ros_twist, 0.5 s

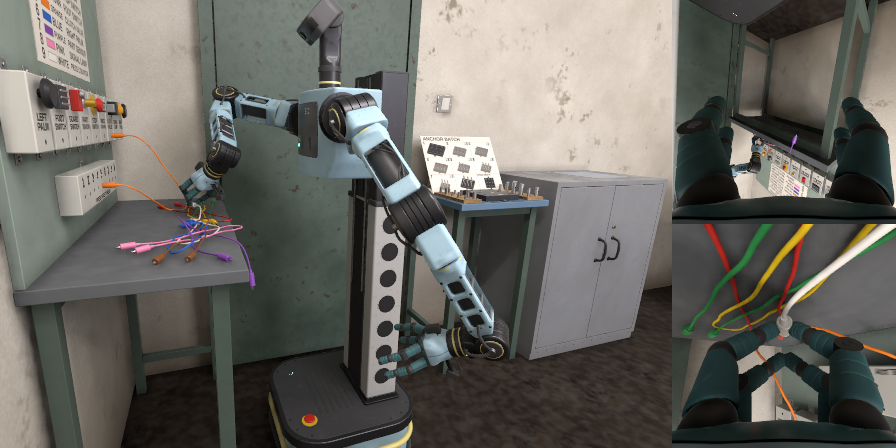R 437 -244 877, 49 -56 -67, 76 65 1, 7, tips 19 -11 128, 19 12 129, -19 6 127, -19 -4 127. L 3 365 605, 64 -67 -39, 68 72 -12, 112, tips 19 66 131, 19 -66 131, -19 -66 131, -19 66 131. Base. Camera 420 1070 1101, -34 -91 -24, -94 34 2

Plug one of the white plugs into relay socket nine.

right_twist: {linear: {x: -0.001, y: -0.004, z: 0.000}, angular: {x: 0.00, y: 0.00, z: 0.00}}
right_gripper: {position: 0.000}
right_thumb: {thumb_x: 0.000, thumb_y: 0.000, thumb_z: 0.000}
right_index: {index_x: 0.000, index_y: 0.000, index_z: 0.000}
right_middle: {middle_x: 0.000, middle_y: 0.000, middle_z: 0.000}
right_ring: {ring_x: 0.000, ring_y: 0.000, ring_z: 0.000}
left_twist: {linear: {x: 0.000, y: 0.000, z: 0.000}, angular: {x: 0.00, y: 0.00, z: 0.00}}
left_gripper: {position: 0.112}
left_thumb: {thumb_x: 0.000, thumb_y: 0.000, thumb_z: 0.000}
left_index: {index_x: 0.000, index_y: 0.000, index_z: 0.000}
left_middle: {middle_x: 0.000, middle_y: 0.000, middle_z: 0.000}
left_ring: {ring_x: 0.000, ring_y: 0.000, ring_z: 0.000}
cmd_vel: {linear: {x: 0.000, y: 0.000}, angular: {z: 0.000}}
